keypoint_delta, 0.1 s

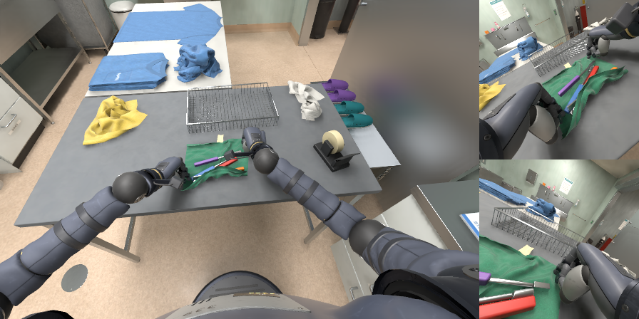R 16 589 501, -22 88 41, -1 -43 90, 0, tips 21 44 80, 17 51 125, 7 43 74, -10 40 67, -23 39 60. L -174 583 343, 29 95 11, -7 14 -99, 0, tips 21 -44 80, 17 -47 124, 6 -44 74, -10 -40 66, -22 -39 60. Base. Head -6 54. Camera 1439, 0 81 58, 100 0 0

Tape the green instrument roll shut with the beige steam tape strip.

R500503501502500498502500499t500500500i499503500m500500500r500500500l500500500 L503500505t500500500i500499501m500500501r500500499l500500500 B500500500 E499500
